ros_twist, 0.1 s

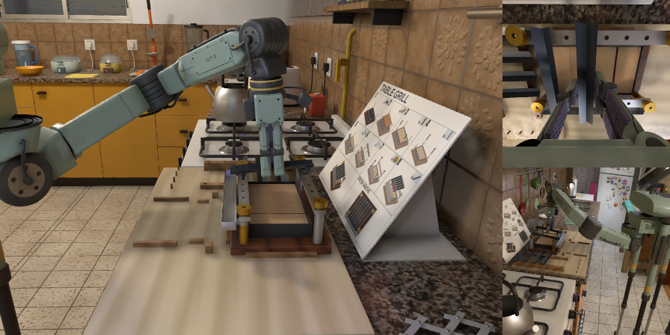R 727 -113 127, 9 -2 -100, -23 -97 0, 25. Base. Camera 481 -860 401, 25 91 -34, 97 -26 1

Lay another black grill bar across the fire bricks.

twist: {linear: {x: -0.001, y: -0.001, z: -0.021}, angular: {x: 0.00, y: 0.00, z: 0.00}}
gripper: {position: 0.014}
cmd_vel: {linear: {x: 0.000, y: 0.000}, angular: {z: 0.00}}
